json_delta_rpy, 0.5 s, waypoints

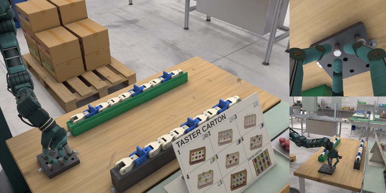R 27 -628 60, 0 0 -100, -57 82 0, 26, tips 0 -21 152, 18 11 153, -18 11 153. Base. Camera -152 -1472 921, 46 66 -59, 80 -60 -4

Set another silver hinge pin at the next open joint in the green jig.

{"arm": {"position": {"x": 0.0, "y": -0.2, "z": -5.2}, "rotation": {"roll": -0.4, "pitch": -0.4, "yaw": 0.0}, "grip": 0.15, "thumb": {"thumb_x": 0.0, "thumb_y": 3.0, "thumb_z": 0.0}, "index": {"index_x": -3.1, "index_y": -2.0, "index_z": 0.0}, "middle": {"middle_x": 3.0, "middle_y": -1.0, "middle_z": 0.0}}, "base": {"forward": 0.1, "left": 0.0, "turn_left": -0.1}}
